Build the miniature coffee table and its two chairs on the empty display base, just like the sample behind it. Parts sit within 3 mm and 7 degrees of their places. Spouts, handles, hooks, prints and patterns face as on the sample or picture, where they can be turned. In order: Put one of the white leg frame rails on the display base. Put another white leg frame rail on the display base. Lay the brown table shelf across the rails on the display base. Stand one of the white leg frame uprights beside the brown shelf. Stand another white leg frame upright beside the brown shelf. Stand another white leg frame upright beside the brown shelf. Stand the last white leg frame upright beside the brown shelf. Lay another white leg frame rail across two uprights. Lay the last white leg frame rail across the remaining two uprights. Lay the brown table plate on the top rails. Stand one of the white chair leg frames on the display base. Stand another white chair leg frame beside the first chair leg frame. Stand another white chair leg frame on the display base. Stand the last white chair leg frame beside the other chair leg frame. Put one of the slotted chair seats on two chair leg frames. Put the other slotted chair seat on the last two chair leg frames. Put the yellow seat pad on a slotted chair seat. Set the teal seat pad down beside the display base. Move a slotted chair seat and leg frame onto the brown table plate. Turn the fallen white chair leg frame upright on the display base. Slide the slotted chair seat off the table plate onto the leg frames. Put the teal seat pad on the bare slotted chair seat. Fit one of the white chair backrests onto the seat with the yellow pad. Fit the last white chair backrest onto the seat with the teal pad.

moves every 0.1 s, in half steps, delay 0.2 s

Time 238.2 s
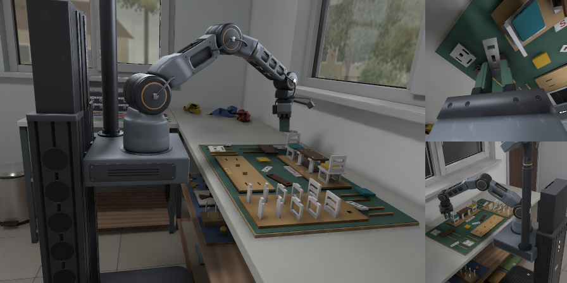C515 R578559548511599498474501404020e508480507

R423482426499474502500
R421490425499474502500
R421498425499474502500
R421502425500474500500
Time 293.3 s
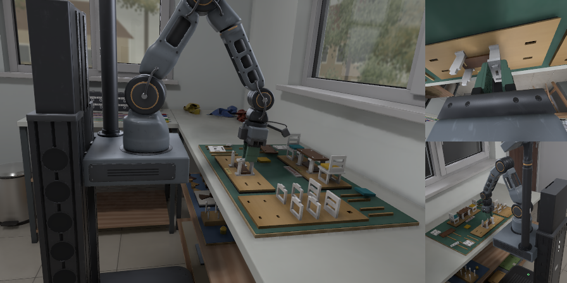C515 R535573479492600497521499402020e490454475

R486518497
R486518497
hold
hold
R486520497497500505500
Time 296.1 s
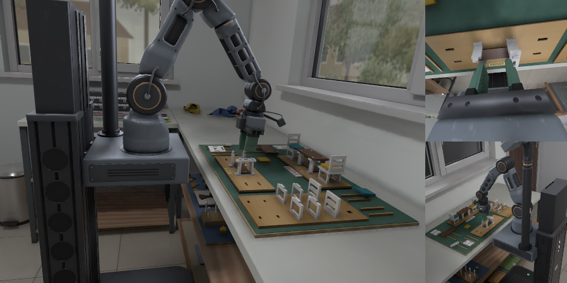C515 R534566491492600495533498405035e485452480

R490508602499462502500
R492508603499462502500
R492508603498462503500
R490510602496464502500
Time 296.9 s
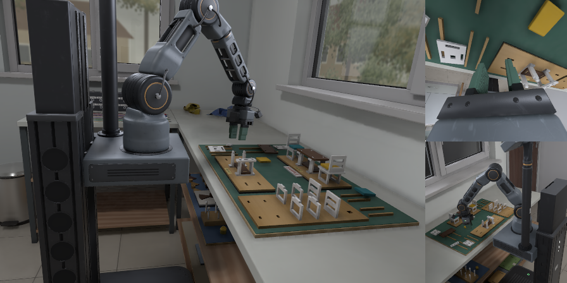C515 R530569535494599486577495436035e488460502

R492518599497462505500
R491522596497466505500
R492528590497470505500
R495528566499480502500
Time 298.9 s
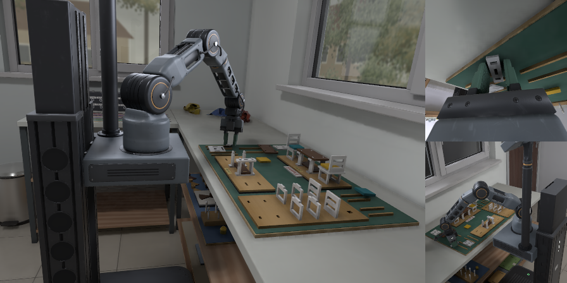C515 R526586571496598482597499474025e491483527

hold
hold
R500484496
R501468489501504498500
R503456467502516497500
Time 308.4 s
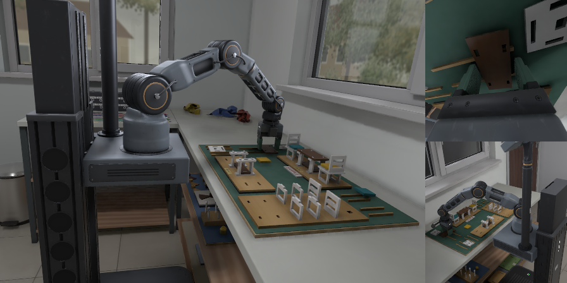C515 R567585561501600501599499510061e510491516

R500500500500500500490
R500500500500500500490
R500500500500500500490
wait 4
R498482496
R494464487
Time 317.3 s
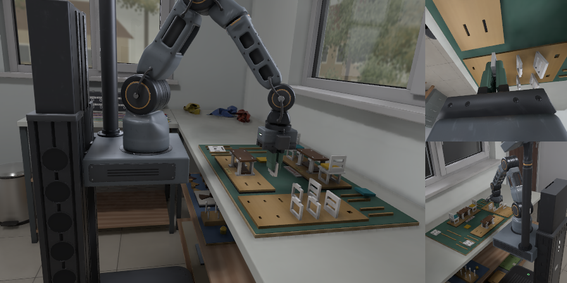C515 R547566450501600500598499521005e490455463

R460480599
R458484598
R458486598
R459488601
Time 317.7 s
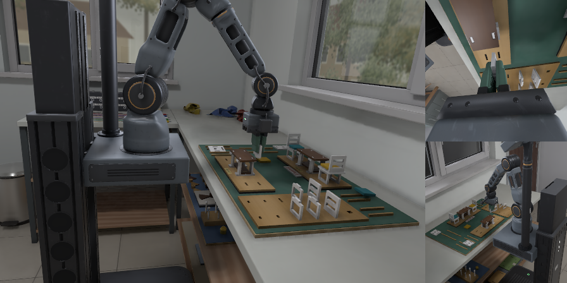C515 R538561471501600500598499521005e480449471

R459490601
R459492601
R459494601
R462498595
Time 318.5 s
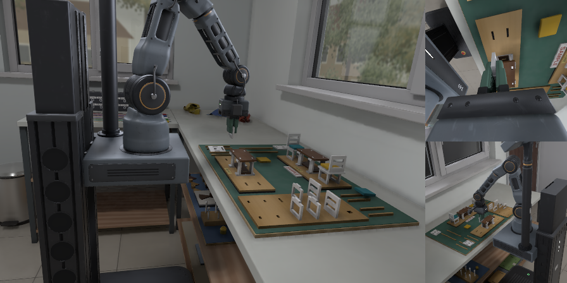C515 R521557511501600500598499521005e469447481

R501586503
R500576500
R500552500
R500524500
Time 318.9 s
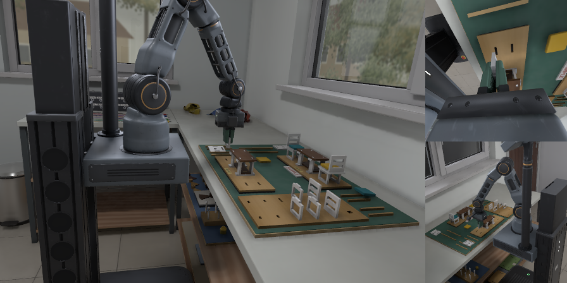C515 R520571515501600501598499521005e479451488

hold
hold
hold
R500506500
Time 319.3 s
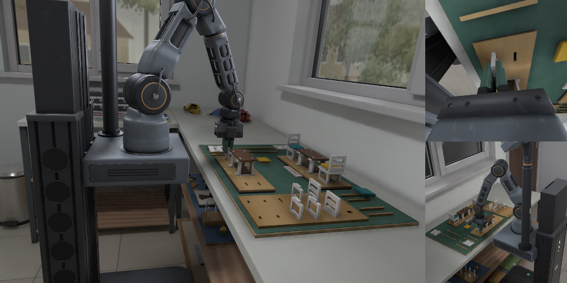C515 R520578515501600501598499521005e484454492

R502514501
R501514498
R498510496
R498508496
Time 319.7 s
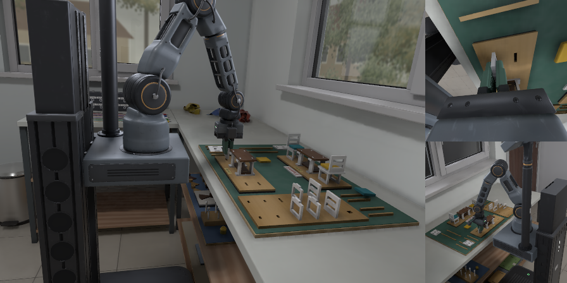C515 R520579515501600501598499521005e485455493

R500510500
R502510501
hold
R500502500
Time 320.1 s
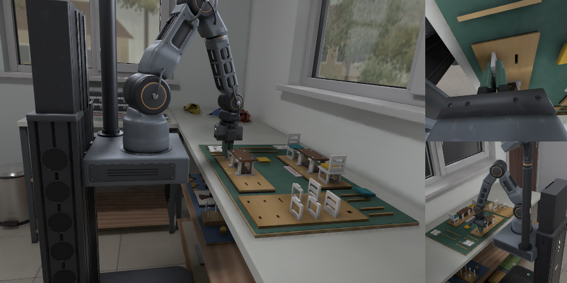C515 R520581515501600501598499521005e487456493

hold
R500502500500500500510
hold
hold
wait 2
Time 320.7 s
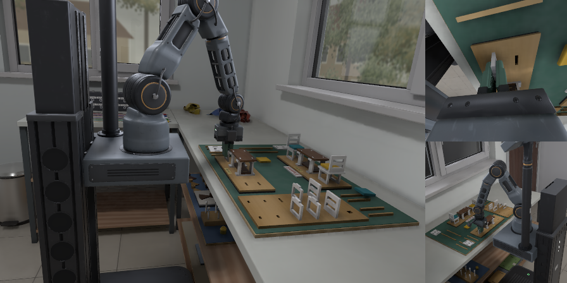C515 R520581515501600501598499521005e487456494

hold
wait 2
R500482500
R500464500500500500504
R500446500
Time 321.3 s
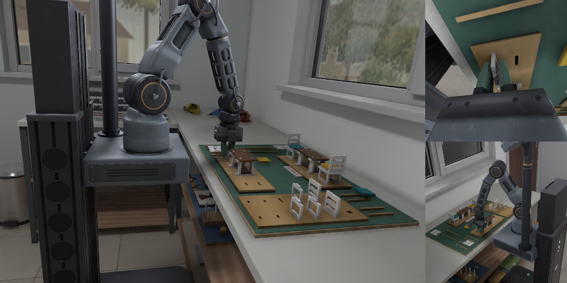C515 R520581515501600501598499521015e487456494

R502438497
R513448477
R526466455
R540480433
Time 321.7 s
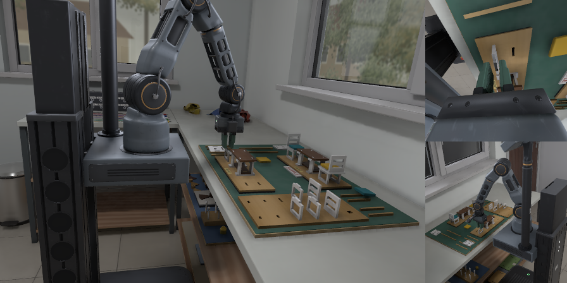C515 R520571515501600501598499521019e479451488

R549486418
R553492408
R556494406
R556498406
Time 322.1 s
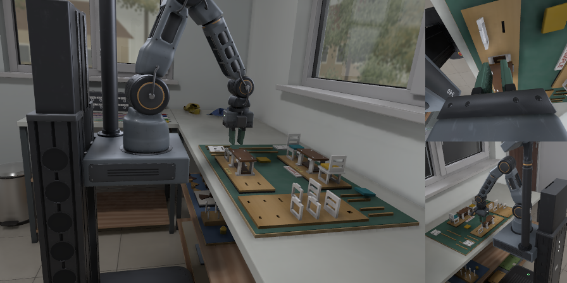C515 R527565502501600501598499521019e478450481

R556500406
R554502406
R554504406
R556506406
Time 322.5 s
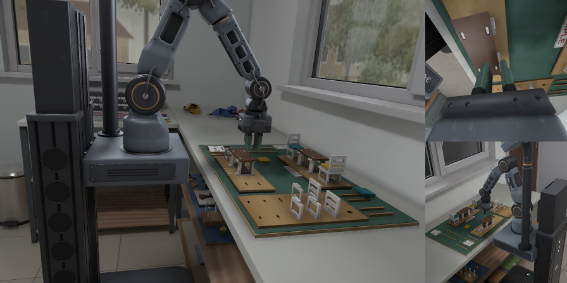C515 R539565482501600501598499521019e483451475

R556508406
R556510406
R555514407
R554520409
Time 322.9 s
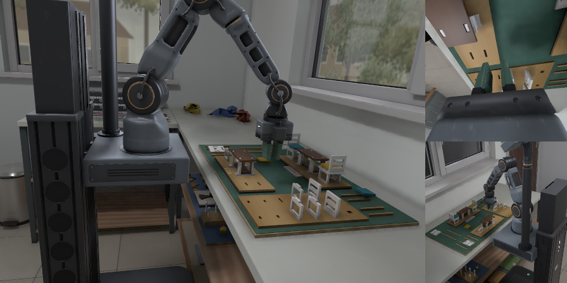C515 R550565462501600501598499521019e491455468

R550526416
R536528440
R522528466
R508518486
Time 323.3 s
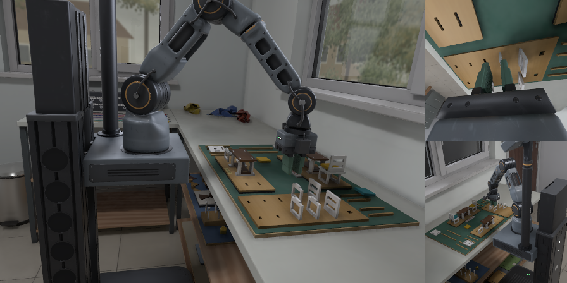C515 R561569442501600501598499521019e501462459

hold
hold
R502500501
R502504501
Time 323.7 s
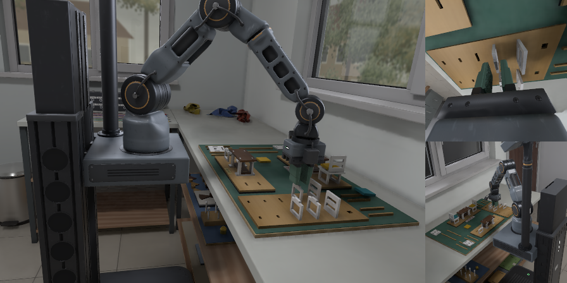C515 R564573438501600500598499521019e504466456

R500516500
R500528500497500501500
R500536500
R499534502500500500481
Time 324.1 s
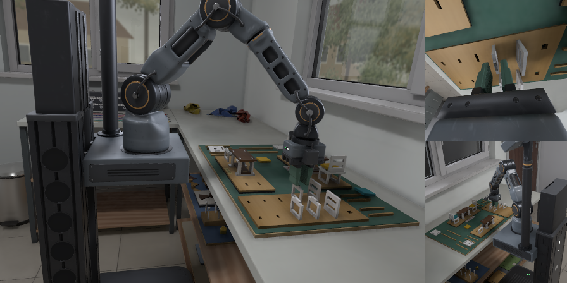C515 R564574438501600500598499521019e505466456

R500524500
R500514500
R500508500
hold
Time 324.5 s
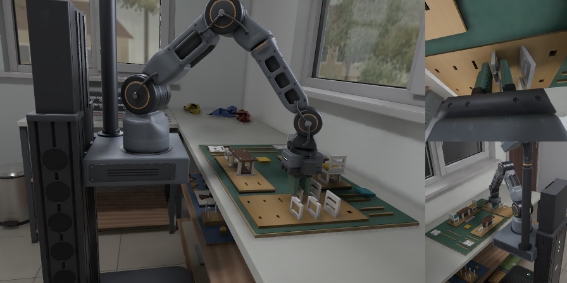C515 R564581438501600499598500521016e508470455

hold
R499484502
R497466505
R490446526
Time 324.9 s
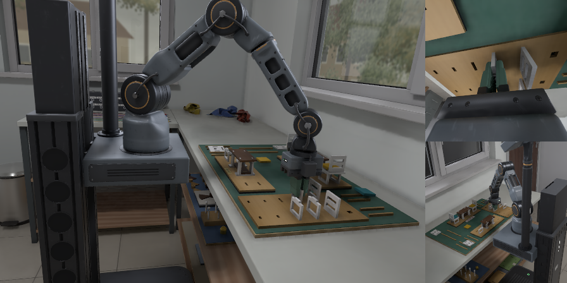C515 R564582438501600499598499521005e508470455

R478436550
R468438572
R463450585
R461464593
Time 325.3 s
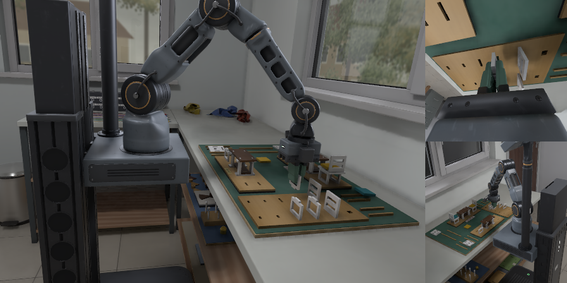C515 R562572443501600499598499521005e502463459

R459470596
R456476597
R456480597
R458484598
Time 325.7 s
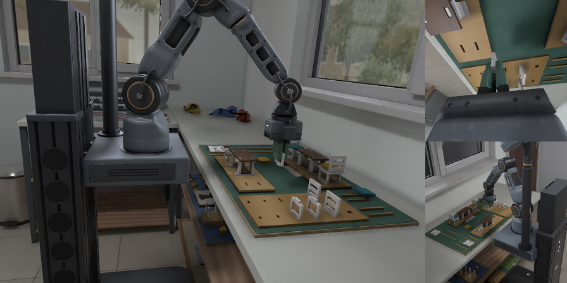C515 R553563463501600499598499521005e492455468

R457484600
R457488600
R457490600
R457492600
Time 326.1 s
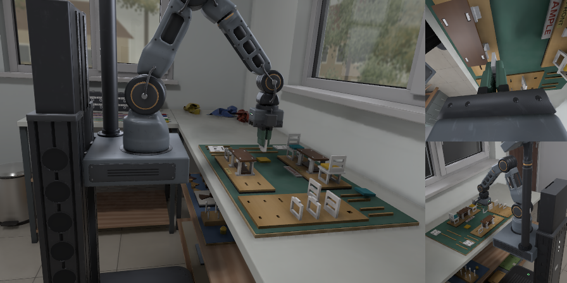C515 R544559483501600499598499521005e483451476

R457494600
R460498594
R466504584
R477522556
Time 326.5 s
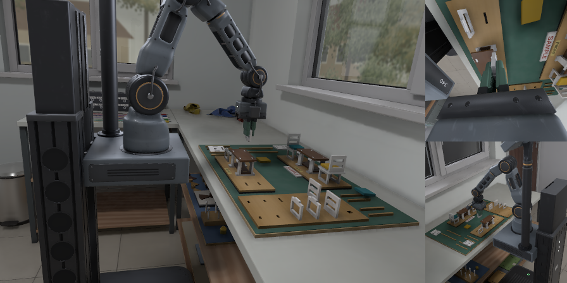C515 R535557505501600499598499521005e477449481

R489542528
R497570510
R501586503
R500576500
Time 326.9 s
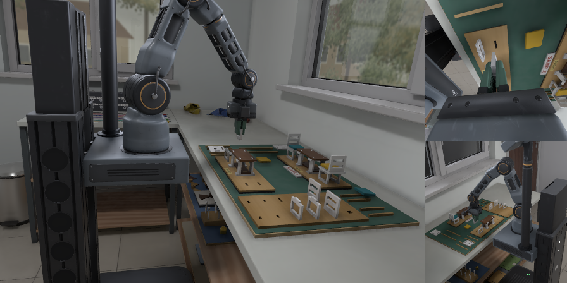C515 R530561517501600500598499521005e479451487

R501552498
R501524498
R500508500
hold
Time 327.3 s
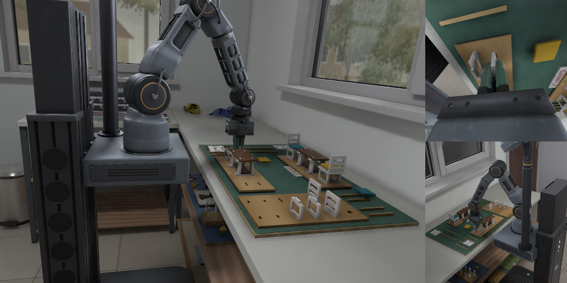C515 R530577517500600500598500521005e489457493

hold
R502506501
R502514501
R498514499
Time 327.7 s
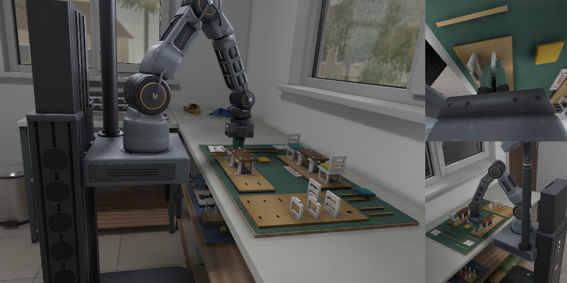C515 R530578517501600500598499521005e489457493

R498510496
R499508497
R500510500
R500506500
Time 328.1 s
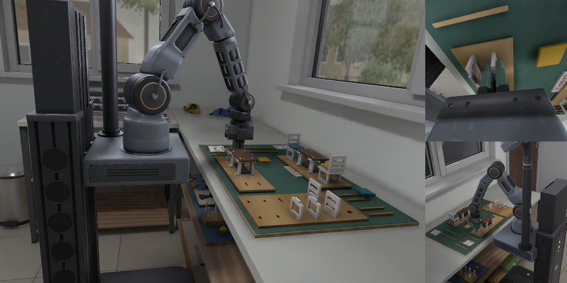C515 R530580517501600500598499521005e491458494

hold
hold
R500504500500500500510
hold
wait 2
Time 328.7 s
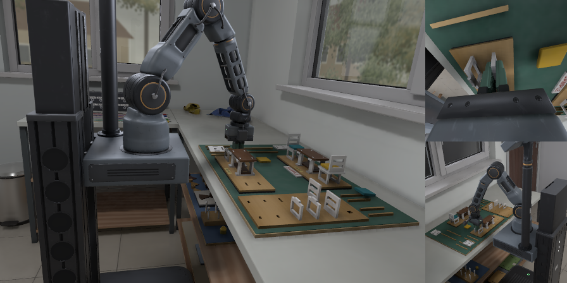C515 R530581517501600500598499521005e491459495

hold
hold
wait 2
R500480500
R500462500500500500504
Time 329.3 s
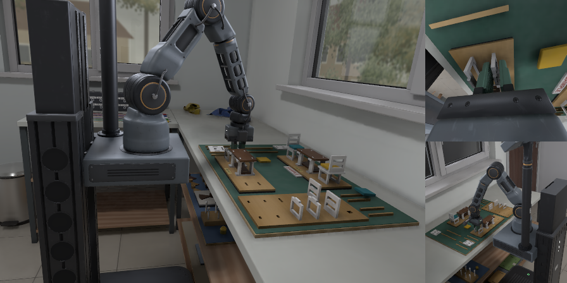C515 R530581517501600500598499521015e492459495

R500444500
R501438494
R512450470
R524468442
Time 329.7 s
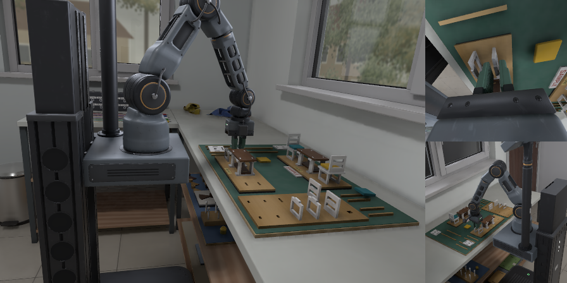C515 R530572517501600500598499521019e485454490

R533482418
R538488402
R542492395
R542494395
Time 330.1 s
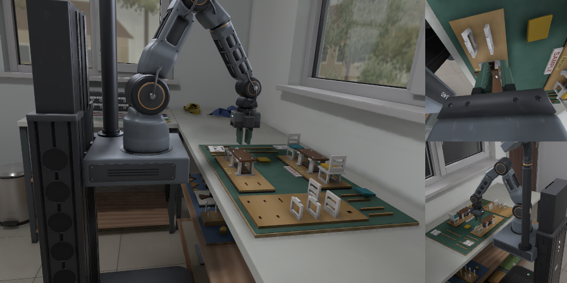C515 R534566506501600500598499521019e483452484

R542496395
R542498395
R543500393
R543502393
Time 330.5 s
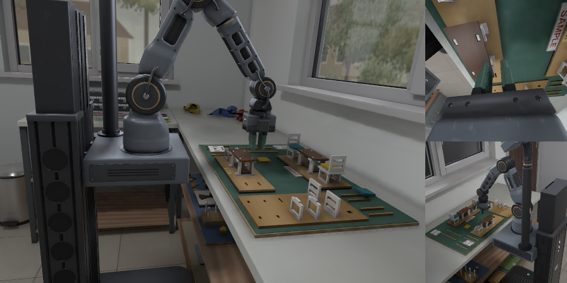C515 R543564484501600500598499521019e486452476

R542504395
R543506396
R544506394
R543508393
